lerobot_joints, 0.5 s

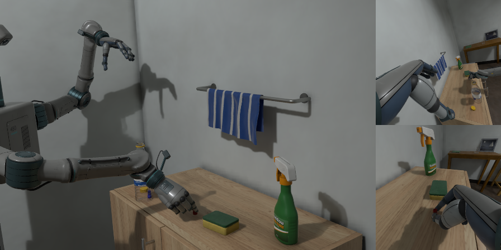R joints 80 30 88 74 16 70 -72, 755 -115 32, 47 38 -79, 62 -78 -1, 0, tips 15 38 122, 16 59 122, 6 32 75, -8 28 68, -16 30 59. L joints 97 77 147 103 71 111 172, 415 281 477, 22 -41 -89, -92 21 -32, 93, tips 15 10 122, 21 -103 119, 4 -105 123, -13 -106 119, -28 -102 98. Torso joints 722. Camera 946 -1312 561, -16 97 -21, 99 15 -5
{"right_j1.pos": 80.3, "right_j2.pos": 29.8, "right_j3.pos": 88.3, "right_j4.pos": 73.7, "right_j5.pos": 15.7, "right_j6.pos": 69.6, "right_j7.pos": -72.3, "right_grip.pos": 0, "right_thumb_x.pos": 15.2, "right_thumb_y.pos": 38.2, "right_thumb_z.pos": 121.8, "right_index_x.pos": 16.2, "right_index_y.pos": 59.4, "right_index_z.pos": 121.7, "right_middle_x.pos": 6.5, "right_middle_y.pos": 32.4, "right_middle_z.pos": 75.4, "right_ring_x.pos": -8.0, "right_ring_y.pos": 28.3, "right_ring_z.pos": 67.8, "right_little_x.pos": -16.3, "right_little_y.pos": 30.3, "right_little_z.pos": 58.6, "left_j1.pos": 96.8, "left_j2.pos": 76.6, "left_j3.pos": 146.9, "left_j4.pos": 103.4, "left_j5.pos": 71.4, "left_j6.pos": 111.2, "left_j7.pos": 172.4, "left_grip.pos": 100, "left_thumb_x.pos": 15.0, "left_thumb_y.pos": 9.8, "left_thumb_z.pos": 122.0, "left_index_x.pos": 21.3, "left_index_y.pos": -103.4, "left_index_z.pos": 119.1, "left_middle_x.pos": 3.9, "left_middle_y.pos": -104.9, "left_middle_z.pos": 122.9, "left_ring_x.pos": -12.6, "left_ring_y.pos": -105.6, "left_ring_z.pos": 119.4, "left_little_x.pos": -28.3, "left_little_y.pos": -101.5, "left_little_z.pos": 98.4, "t1.pos": 722.1}

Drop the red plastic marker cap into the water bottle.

{"right_j1.pos": 89.1, "right_j2.pos": 36.4, "right_j3.pos": 89.2, "right_j4.pos": 88.6, "right_j5.pos": 20.3, "right_j6.pos": 79.0, "right_j7.pos": -79.6, "right_grip.pos": 0, "right_thumb_x.pos": 16.7, "right_thumb_y.pos": 51.6, "right_thumb_z.pos": 116.5, "right_index_x.pos": 18.1, "right_index_y.pos": 47.0, "right_index_z.pos": 117.8, "right_middle_x.pos": 7.3, "right_middle_y.pos": 31.8, "right_middle_z.pos": 71.3, "right_ring_x.pos": -8.0, "right_ring_y.pos": 28.4, "right_ring_z.pos": 63.2, "right_little_x.pos": -16.3, "right_little_y.pos": 30.8, "right_little_z.pos": 57.1, "left_j1.pos": 96.8, "left_j2.pos": 76.6, "left_j3.pos": 146.9, "left_j4.pos": 103.4, "left_j5.pos": 71.4, "left_j6.pos": 111.2, "left_j7.pos": 172.4, "left_grip.pos": 100, "left_thumb_x.pos": 15.0, "left_thumb_y.pos": 9.8, "left_thumb_z.pos": 122.0, "left_index_x.pos": 21.3, "left_index_y.pos": -103.4, "left_index_z.pos": 119.1, "left_middle_x.pos": 3.9, "left_middle_y.pos": -104.9, "left_middle_z.pos": 122.9, "left_ring_x.pos": -12.6, "left_ring_y.pos": -105.6, "left_ring_z.pos": 119.4, "left_little_x.pos": -28.3, "left_little_y.pos": -101.5, "left_little_z.pos": 98.4, "t1.pos": 722.2}
